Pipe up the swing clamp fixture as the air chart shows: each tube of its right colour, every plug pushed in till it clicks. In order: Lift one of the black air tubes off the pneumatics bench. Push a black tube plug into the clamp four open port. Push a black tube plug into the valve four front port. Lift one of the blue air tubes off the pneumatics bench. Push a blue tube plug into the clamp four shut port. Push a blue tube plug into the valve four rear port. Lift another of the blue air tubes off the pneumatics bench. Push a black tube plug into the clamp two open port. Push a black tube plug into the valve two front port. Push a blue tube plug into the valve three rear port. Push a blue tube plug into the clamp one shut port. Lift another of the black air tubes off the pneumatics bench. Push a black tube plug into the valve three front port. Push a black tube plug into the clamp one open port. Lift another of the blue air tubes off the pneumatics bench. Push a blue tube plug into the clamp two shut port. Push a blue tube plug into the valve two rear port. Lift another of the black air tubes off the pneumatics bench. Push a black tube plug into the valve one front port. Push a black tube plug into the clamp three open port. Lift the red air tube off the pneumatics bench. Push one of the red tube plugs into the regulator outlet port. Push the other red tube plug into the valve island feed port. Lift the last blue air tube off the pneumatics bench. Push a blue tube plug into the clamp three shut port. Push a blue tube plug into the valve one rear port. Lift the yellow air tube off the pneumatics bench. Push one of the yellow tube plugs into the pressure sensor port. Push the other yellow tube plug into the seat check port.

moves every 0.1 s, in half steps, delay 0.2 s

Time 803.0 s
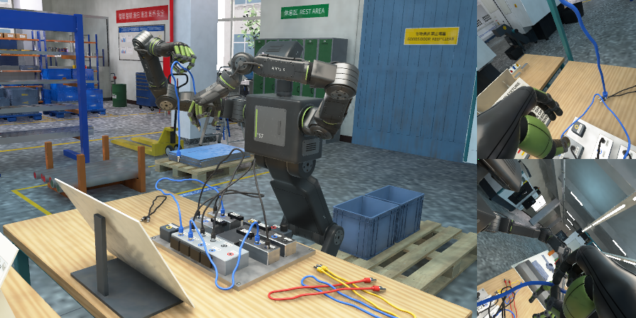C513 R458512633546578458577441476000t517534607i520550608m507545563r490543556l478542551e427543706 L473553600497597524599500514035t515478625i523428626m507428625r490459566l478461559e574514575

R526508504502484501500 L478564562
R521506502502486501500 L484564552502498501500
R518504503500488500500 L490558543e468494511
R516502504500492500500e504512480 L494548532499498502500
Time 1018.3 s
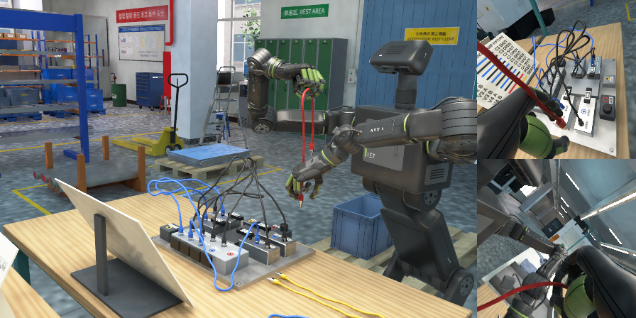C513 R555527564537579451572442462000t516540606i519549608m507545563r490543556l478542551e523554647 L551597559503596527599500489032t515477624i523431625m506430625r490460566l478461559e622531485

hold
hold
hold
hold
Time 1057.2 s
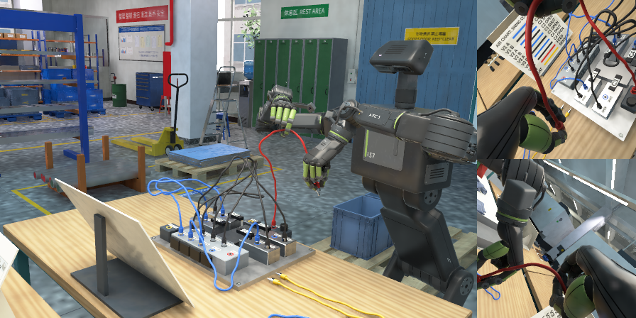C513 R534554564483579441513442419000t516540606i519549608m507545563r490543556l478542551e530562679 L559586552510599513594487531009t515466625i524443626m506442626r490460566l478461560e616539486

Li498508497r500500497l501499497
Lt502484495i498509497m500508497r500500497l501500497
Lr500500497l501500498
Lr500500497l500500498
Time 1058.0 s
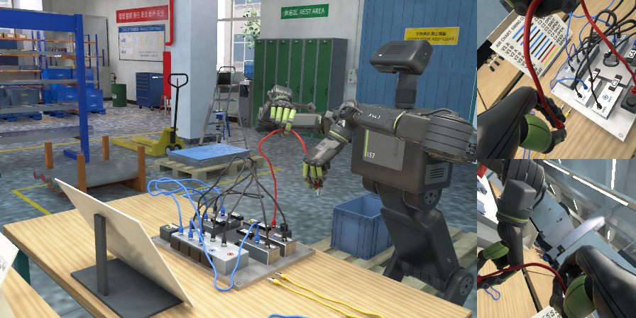C513 R534554564483579441513442419000t516540606i519550608m507545563r490543556l478541551e530562679 L559586552510599512594487531006t515464624i524443626m506443625r490460559l479461553e616539486

Rt497475504i496528504m500499508r500498507
Rt498481500m500500505r500499505l500500502 Lt502486495m500507497r499499499l500499499
R503494499t499485503i499510506r500500502
R503480499t501487510i500506510r500500502l500500502
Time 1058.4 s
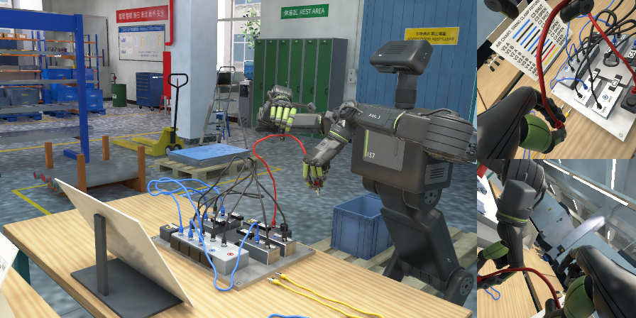C513 R534554564483579441513442419036t514511613i515581614m507543573r490540564l479539556e530562679 L559586552510599512594487531006t515464624i524443626m506443625r490459557l478459552e616539486

R504462501t502497510 Lr500498499
R502446505t502503506i500503504l500500502
R502438511t500506503i500502502 L501498496
R499444525507500498500t500503501 L487500484
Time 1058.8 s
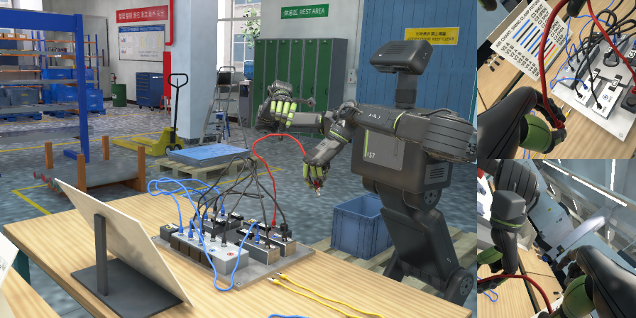C513 R534547564483579441513442419050t516501623i515588624m507543574r490540566l478539559e529559678 L559586552510599513594487531006t515464624i524442626m506443625r490457556l478459551e616539486

R494456536517498496500t498502500 L472504472499502502500
R492466544520496493500l501500500 L459508461500506504500
R491478546521494491500t499499500 L450506453503508508500
R488482549520494493500 L447506449503508508500
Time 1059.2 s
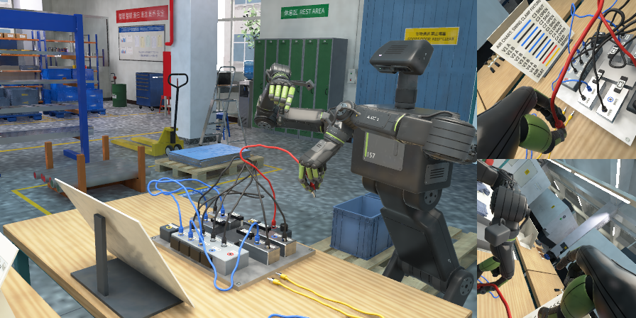C513 R532538572487585448512450414047t515505624i515590625m507543574r490540566l478539559e529553678 L553587547509599512595488529006t515464624i524442626m506443625r490457556l478459551e617542485

R486482548520494493500 L447504454503510508500e509514493
R487486544520494493500 L444506461503510508500
R487488538515494495500e502484501 L439510468503508510500
R494492521510496497500e502486501 L437514480503508510500
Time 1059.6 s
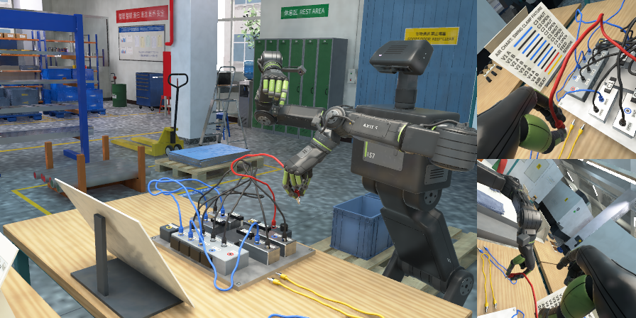C513 R529535583495592461513462409048t515504624i515590625m507543574r490540566l479539559e530550679 L540589537505599515597492522006t515464624i524442626m506443625r490457556l478459551e619546483

L433516489503508508500
L434516498503510508500
L434518504503510508500
L433518506505508508500
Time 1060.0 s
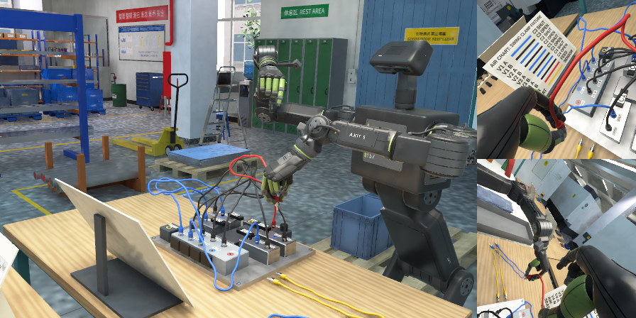C513 R528534586497594465515466407048t515504624i515590625m507543574r490540566l479539559e530548679 L523593535501598518599497514006t515464624i524442626m506443625r490457556l478459551e613550486

L435520507505508508500
L438524510505508508500
L440530511503508508500e460524536
L450540513503508508500e465528534
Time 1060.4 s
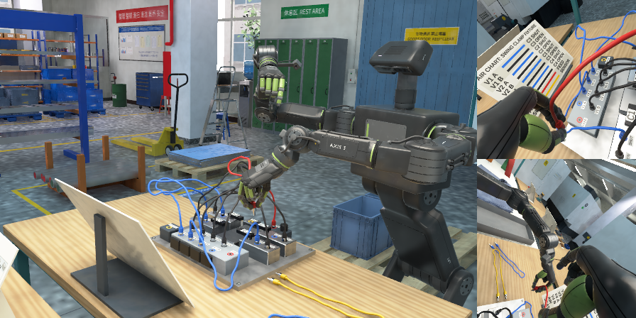C513 R528535586496594465515466407048t515504624i515590625m507543574r490540566l479539559e530548679 L510598537498598521600500508006t515464624i524442626m506443625r490457556l478459551e604556493

L459550516505508508500e473538530
L471560519506508507500e478546528
R504498500 L481564516506508507500e485542522
L489564511504508506500e493542517
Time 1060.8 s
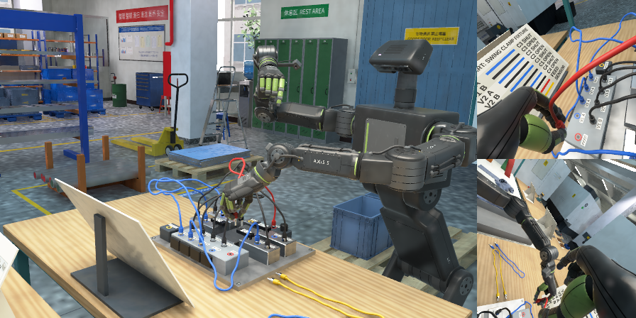C513 R528534586496593465515466407048t515504624i515590625m507543574r490540566l479539559e530548679 L500609540495597525600505502006t515464624i524442626m506443625r490457556l478459551e598563500

L495558507504506506500
L499546502
L503534499
L504516500499500502500
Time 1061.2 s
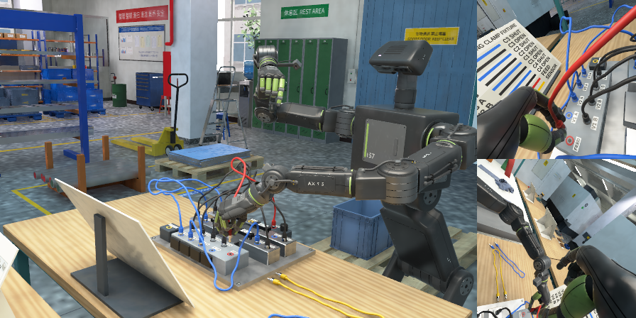C513 R528534586496594465515466407048t515504624i515590625m507543574r490540566l479539559e530548679 L497623542493596528600508498006t515464624i524442626m506443625r490457556l478459551e598572502

L504504501
hold
hold
hold
hold
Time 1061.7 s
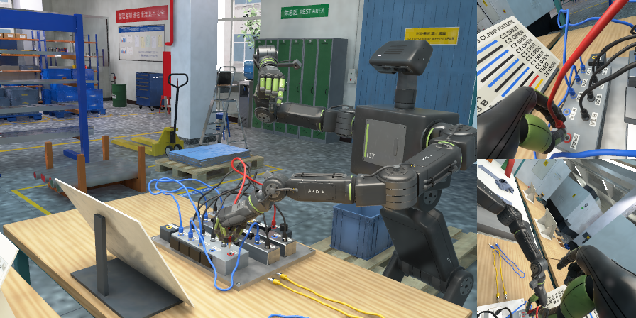C513 R528535586496594465515466407048t515504624i515590625m507543574r490540566l479539559e530548679 L497624542492596528600509498006t515464624i524442626m506443625r490457556l478459551e598573503

R503498497
hold
hold
Lt501487495i498510496m499506497
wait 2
Lt502485495i498510496
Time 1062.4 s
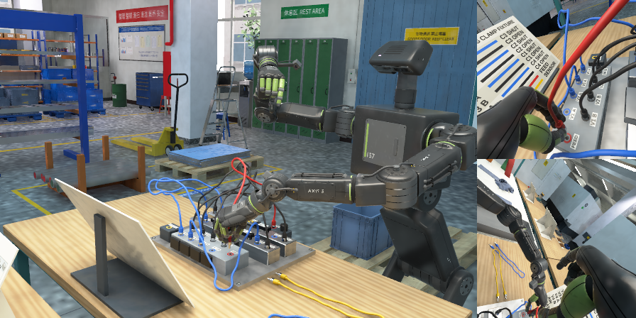C513 R528535586497594465515466407048t515504624i515590625m507543574r490540566l479539559e530548679 L497624542492596528600509498006t515464624i524443626m506444625r490457556l478459551e598573503

hold
L504500500
L507504498499500502500
L509510499499500504500
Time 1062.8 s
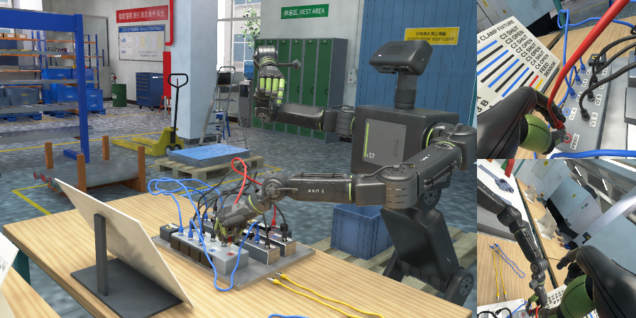C513 R528535586496594465515466407048t515504624i515590625m507543574r490540566l479539559e530548679 L497624542492596528600509498006t514464624i524443625m505444625r490457556l478459551e598573503

L510512497500500506500
L508512497
L507508498499500502500
L504504500
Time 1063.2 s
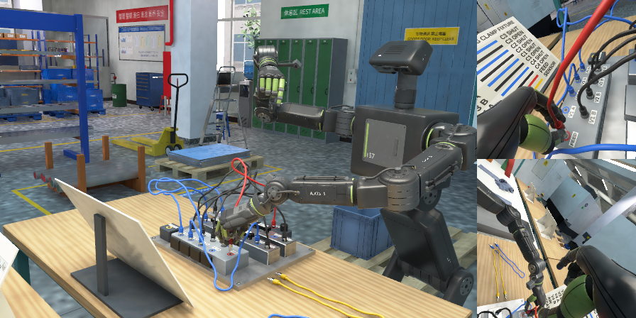C513 R528535586496594465515466407048t515504624i515590625m507543574r490540566l479539559e530548679 L498627542489596527599512498006t514464624i524443625m505444625r490457556l478459551e600575501

L502504501t502484495i498508497m500508497
L502506501
L504504500
L504504500
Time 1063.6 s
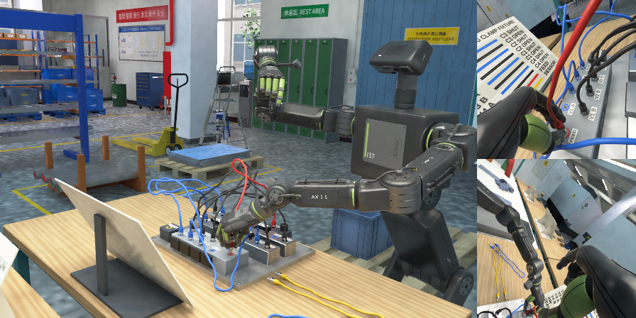C513 R528535586496594465515466407048t515504624i515590625m507543574r490540566l479539559e530548679 L498629542489596527599512498006t514464624i524443625m506444625r490457556l478459551e600576502

hold
hold
L504504501
L504508500
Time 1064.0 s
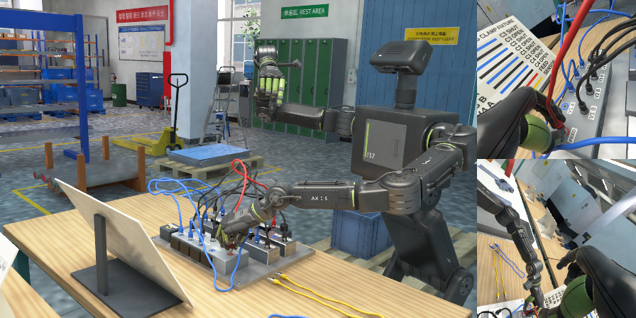C513 R528535586496594465515466407048t515504624i515590625m507543574r490540566l479539559e530548679 L499629542489596527599512498006t514464624i524443625m506444625r490457556l478459551e600576502

L504510500
L504510500
L504510500
hold
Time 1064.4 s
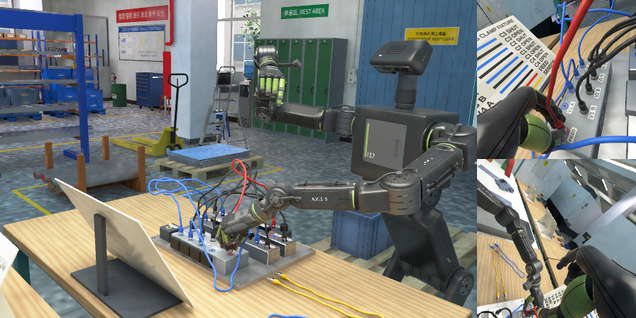C513 R528535586496594465515466407048t515504624i515590625m507543574r490540566l479539559e530548679 L499630542489596527599513498006t514464624i524443625m506444625r490457556l478459551e600577502

hold
L506508500
L506512500
L506514500
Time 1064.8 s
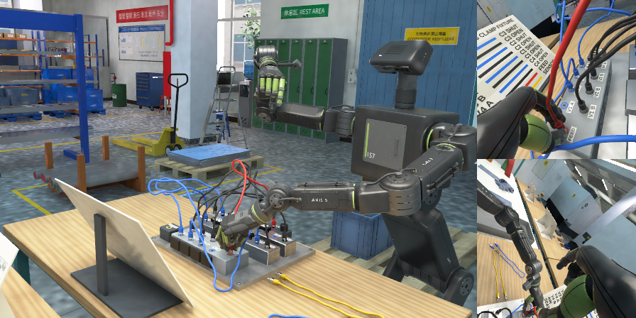C513 R528535586496594465515466407048t515504624i515590625m507543574r490540566l479539559e530548679 L499630542488596527599513498006t515464624i524443625m506444625r490457556l478459551e600577502

L506516500
L506518500
L506518500
L506516500
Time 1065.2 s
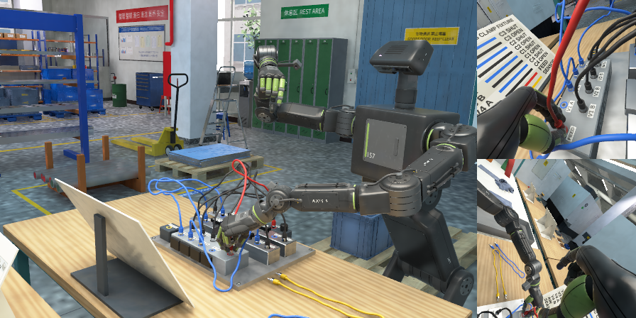C513 R528535586496594465515466407048t515504624i515590625m507543574r490540566l479539559e530548679 L499632542488596527599513498006t515464624i524443626m506444625r490457556l478459551e600578502

L506518500
L506518500
hold
hold
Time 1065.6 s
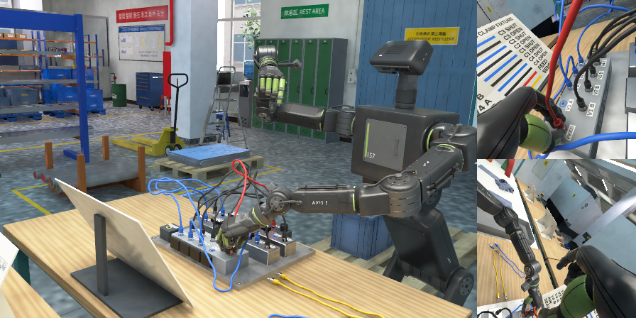C513 R528535586496594465515466407048t515504624i515590625m507543574r490540566l479539559e530548679 L499633542488596527599513498005t515463624i524442626m506445625r490457556l478459551e600578502

L506506500
L504502500
L504500500
L504498500i498510497
L504498500t502490497i499506498m500503498r500501502l500500501
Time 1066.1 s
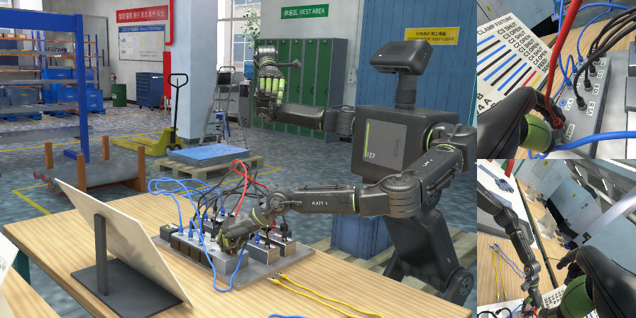C513 R528535586497594465515466407048t515504624i515590625m507543574r490540566l479539559e530548679 L499633542489596527599512498005t515463624i524442626m506445625r490457556l478459551e600578502

Lt501500499i499499499m501496499r500501504l500501503
Lt500507500i500494499m501492500r500504507l500501505
Lt500508501i500494500m501492501r500502507l500501504
L504496501t500507501i500495500m500493501r500501505
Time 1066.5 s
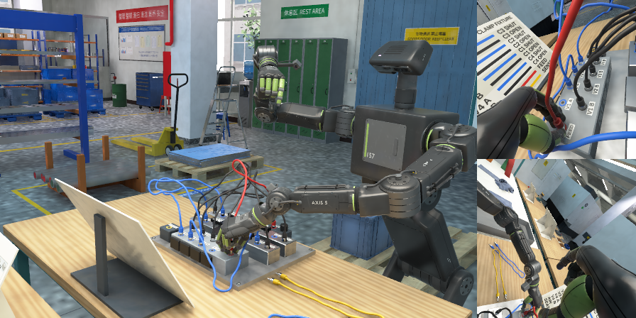C513 R528535586496594465515466407048t515504624i515590625m507543574r490540566l479539559e530548679 L499633542489596527599512498014t515467624i524438625m506439625r490460562l478460555e600578502

Lt500503500i499498500m500498500r500499503l500500502
Lr500500502
L503496499l501500502
L502488501494500498500
L501480503488500498500e487476506
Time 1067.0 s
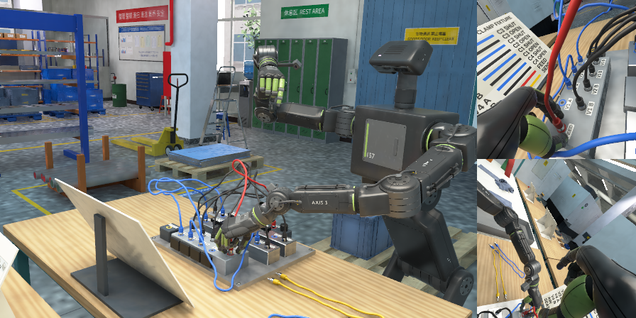C513 R528535586496594465515466407048t515504624i515590625m507543574r490540566l479539559e530548679 L499633542489596527599512498021t515471624i523435625m507435625r490460566l478460558e600578502

L502476505486498497500l500501501e484472507
L503476503484498496500e484470507
L501476503484498496500e486474509
L501476503486498497500
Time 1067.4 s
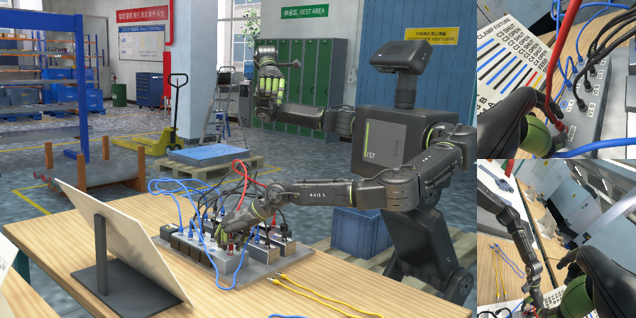C513 R528535586496594465515466407048t515504624i515590625m507543574r490540566l479539559e530548679 L499629542491598519600510498021t515471624i523435625m507435625r490460566l478461559e598572503

L504486501493498497500
hold
L503498499
Lt500496500i500504500m500505500
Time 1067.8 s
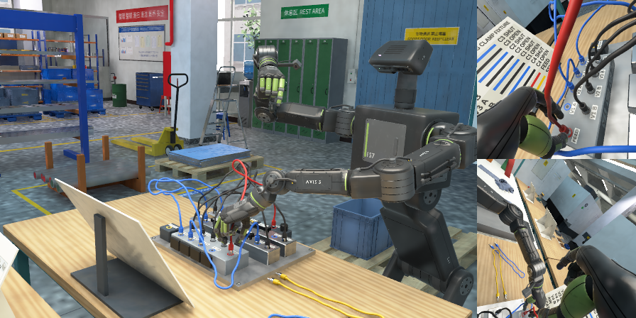C513 R528535586496594465515466407048t515504624i515590625m507543574r490540566l479539559e530548679 L499626542493599511600507498021t515471624i523435625m507435625r490460566l478461559e596569504

L503496499
Li500504500m500505500
Lt500497500i500504500m500505500
Lt500497500i500504500m500504500
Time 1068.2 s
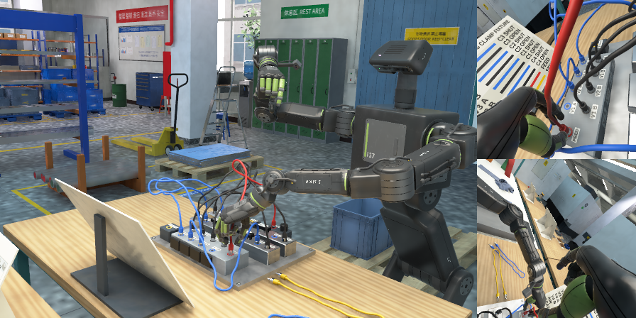C513 R528535586497594465515466407048t515504624i515590625m507543574r490540566l479539559e530548679 L499626542493599511600507498014t515468624i523438625m507439625r490460566l478461559e596569504

Li500505500
Lt500497500
Lt500499500i501500500
Lt500497499i500502499m500503499r500500499
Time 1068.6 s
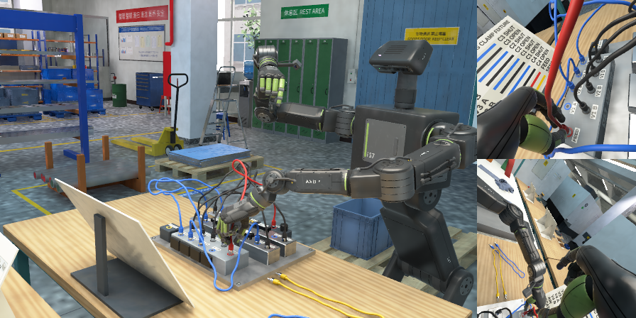C513 R528535586496594465515466407048t515504624i515590625m507543574r490540566l479539559e530548679 L499626542493599511600507498006t515465624i523444625m507444625r490460566l478461559e596569504

Lt500498500i500501500m500501500r500499500
Lt500496499i499503499m499502499r500500499
Lt501490497i499505498m499504498r500500497l501500497
Lt500500501i500499501m500499501r500500501l501500500
L504502500t500498500i500501500m500500501r500500501
L504504500t501492497i499505498m500503499r500499498l500500499
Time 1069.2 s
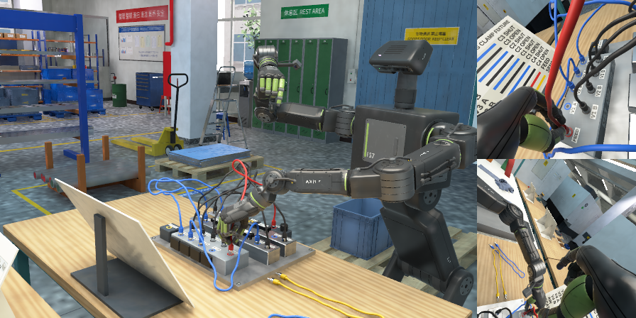C513 R528535586496594465515466407048t515504624i515590625m507543574r490540566l479539559e530548679 L499626542493599511600507498000t515461623i523446625m506448624r490460564l479461558e596569504

L503508499t501490497i499507498m500506498r500500497
L503508499t501494498i499504499m500503499r500500497l501500497
L504510500t500497499m500501500r500500497l501499498
L504512500t500499500i499503499m500499500l501499498
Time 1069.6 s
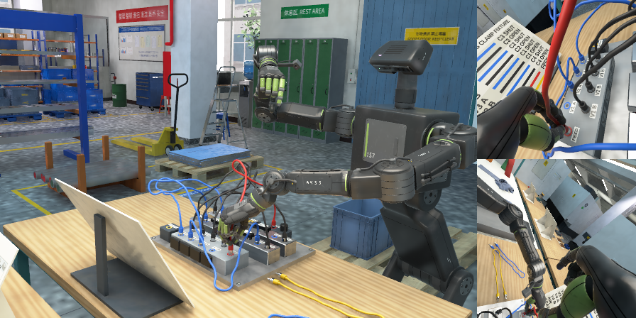C513 R528534586496594465515466407048t515504624i515590625m507543574r490540566l479539559e530548679 L499627542493599511600507498000t515458623i524446625m506450624r490460563l479461557e596570504

L506516500t500500501i500502500m500499501r500499498l500499498
L506518500t500501501m500498501
L506522500499500497500t500502501i500501500l500500501
L506524500t500503501r500500502l500501502
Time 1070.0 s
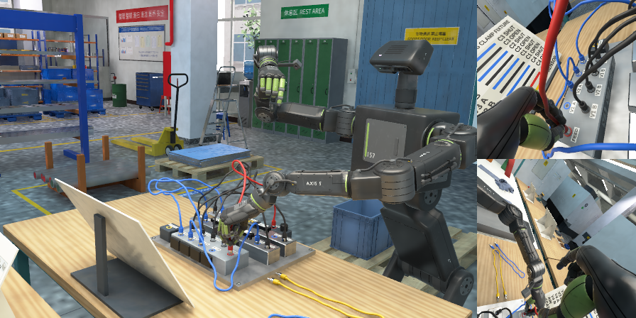C513 R528534586496593465515466407048t515504624i515590625m507543574r490540566l479539559e530548679 L499627542492599511600508498000t515458623i524446626m506450623r490459560l479460554e596571504

L506526500r500501503l500501503
L506524500m501497503r500501503
Ll500500502
hold
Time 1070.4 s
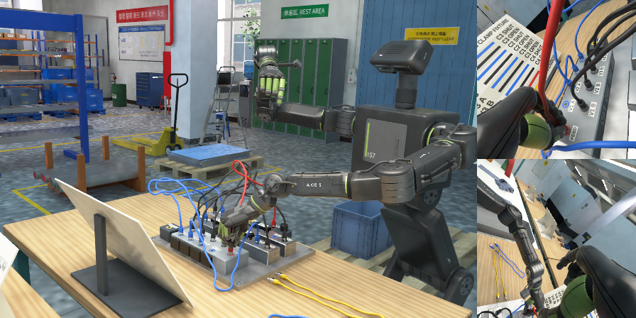C513 R528535586496594465515466407048t515504624i515590625m507543574r490540566l479539559e530548679 L499628542492599510600508498000t515460624i524448625m506451622r490460563l479461557e596571504

hold
L506514500
L506508500
L506502500
L506498500r500500501
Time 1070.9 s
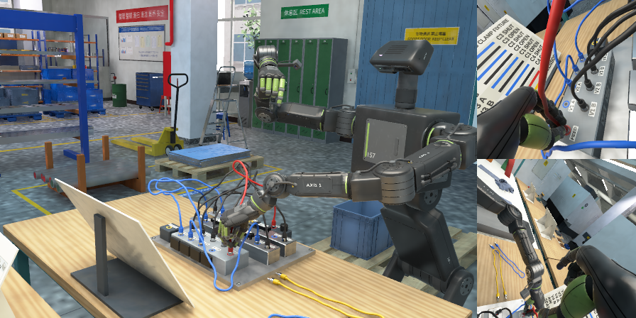C513 R528535586496594465515466407048t515504624i515590625m507543574r490540566l479539559e530548679 L499628542493599510600508498000t515460624i524447625m506451623r490460564l478461558e596571504

Lt500503500i500497500m500494502
Lt500508500i500492500m500488502r500500502l500500501
Lt500510500i500489500m500485502
Lt500508500i500490500m500486502
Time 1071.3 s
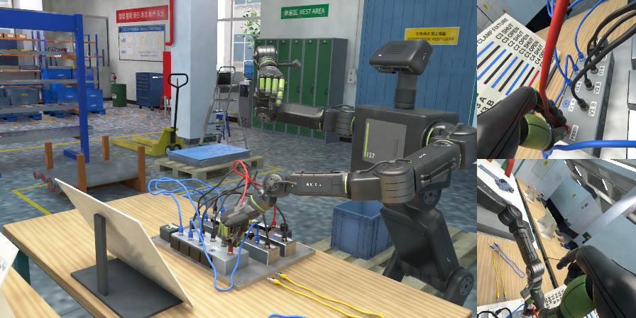C513 R528535586496594465515466407048t515504624i515590625m507543574r490540566l479539559e530548679 L500628542493599510600507498007t515466624i524442625m506446623r490460565l478461559e596571504

Lm500488503
Lt500502500
Lm500499500
L504492500t500506500i500495500m500497499
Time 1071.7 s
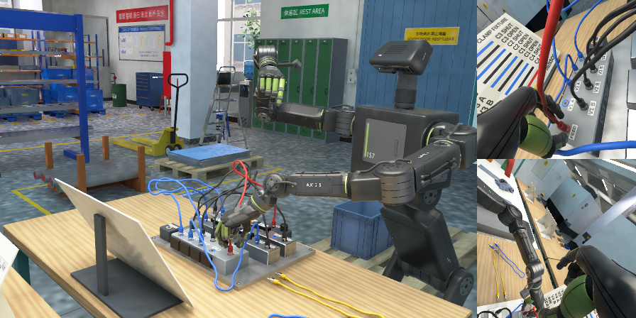C513 R528535586497594465515466407048t515504624i515590625m507543574r490540566l479539559e530548679 L499628542494599510600507498023t515471624i524434625m506432626r490460566l478461559e596571504

L503474497t500507500i500494500m500496499
L502452490m500496500
L503432482500502500500t500502500
L505420472503504499500e507456483
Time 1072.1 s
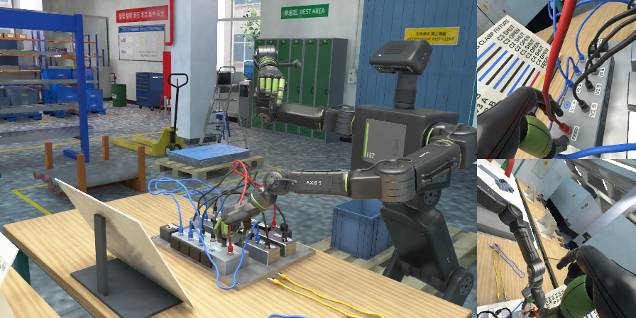C513 R528535586496594465515466407048t515504624i515590625m507543574r490540566l479539559e530548679 L499622541493599510600507498035t515478624i524428626m506428625r490460566l478461559e597569503

L514416465503506499500
L527416459503508499500
L541420460505508498500
L552424460505508498500
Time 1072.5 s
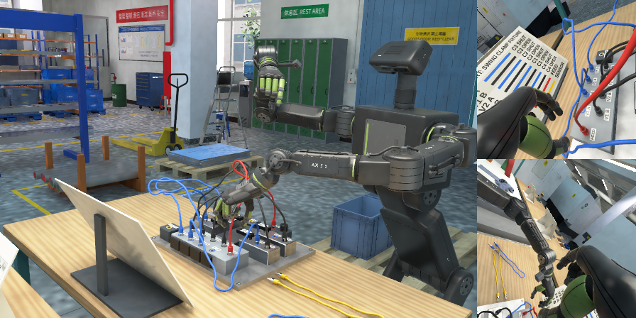C513 R528535586497594465515466407048t515504624i515590625m507543574r490540566l479539559e530548679 L502606534494599512600506494035t515478624i524428626m506428625r490460566l478461559e600560497

L558428462503508497500
L561430464503508497500
L566434463503508497500
L571440461503510497500e554478465
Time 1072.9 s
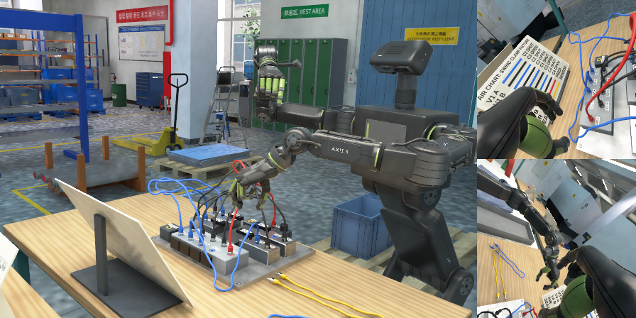C513 R528535585496594465515466407048t515504624i515590625m507543574r490540566l479539559e530548679 L514590526497599515599505488035t515478624i524428626m506428625r490460566l478461559e611554488

L575450461503510497500e561482466
L582460461506508496500e564492467
L586468460506508496500e570496469
L588476461503510497500
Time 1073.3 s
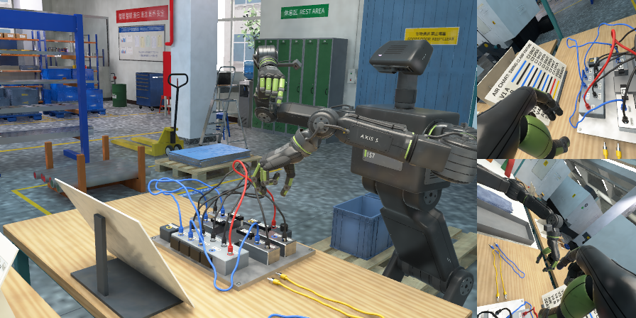C513 R528534585497593465515466407048t515504624i515590625m507543574r490540566l479539559e530548679 L530580518499598517598504481035t515478624i524428626m506428625r490460566l478461559e624551480

L590478462503510497500
L590480462504508495500
L588482461504508495500
L587482463503508497500
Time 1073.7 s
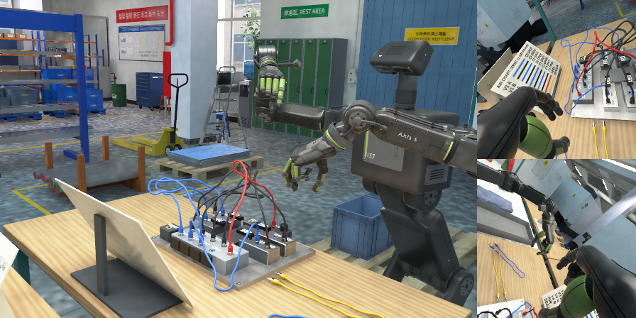C513 R528534585496594465515466407048t515504624i515590625m507543574r490540566l479539559e530548679 L549575509502598520597503475035t515478624i524428626m506428625r490460566l478461559e641551474

L589482464503508497500
L587482463504510495500
L580482465502510494500
L572484470501508496500e557494503
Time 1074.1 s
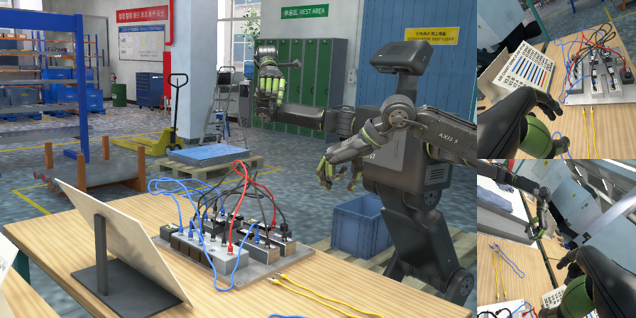C513 R528534585496594465515466407048t515504624i515590625m507543574r490540566l479539559e530548679 L568571501505598521595502468035t515478624i524428626m506428625r490460566l478461559e657552473

L559488476
L545490483501504496500
L524494492
L507496498
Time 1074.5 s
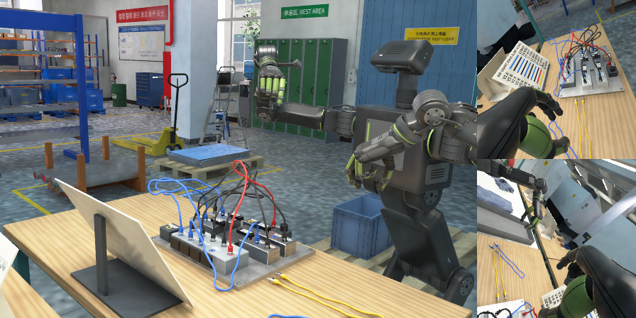C513 R529534585496594465515466407048t515504624i515590625m507543574r490540566l479539559e530548679 L581568495508597522593500464035t515478624i524428626m506428625r490460566l478461559e668552473

L502498501500500500500
hold
B501501500
B508505499
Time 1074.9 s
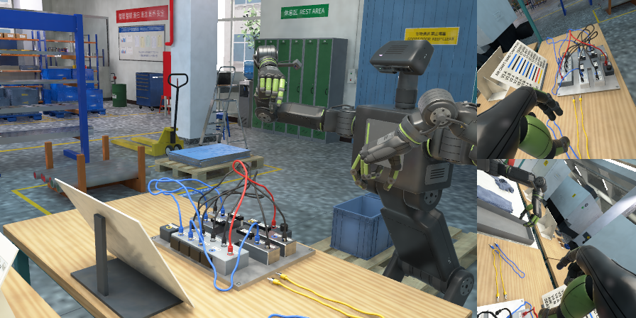C513 R528535585496594465515466407048t515504624i515590625m507543574r490540566l479539559e530548679 L582568494509597522593500464035t515478624i524428626m506428625r490460566l478461559e668552473

B520514496
B531522494
B537525494
B535523495
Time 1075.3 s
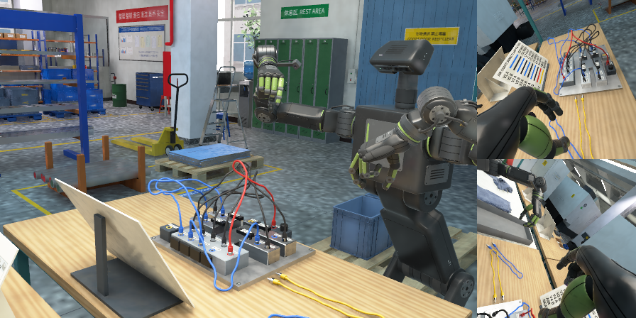C513 R525534580496593464514465407048t515504624i515590625m507543574r490540566l479539559e527548672 L578567489509597521593500463035t515478624i524428626m506428625r490460566l478461559e663552465

B526518496
B512509497
hold
hold
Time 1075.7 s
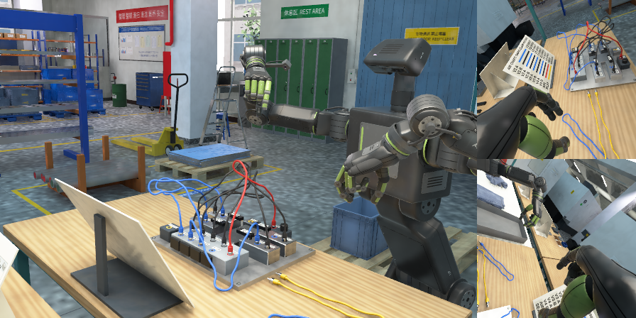C513 R517535564496594466512467407048t515504624i515590625m507543574r490540566l479539559e522548661 L568569473510597523592500462035t515478624i524428626m506428625r490460566l478461559e656552452

hold
hold
hold
hold
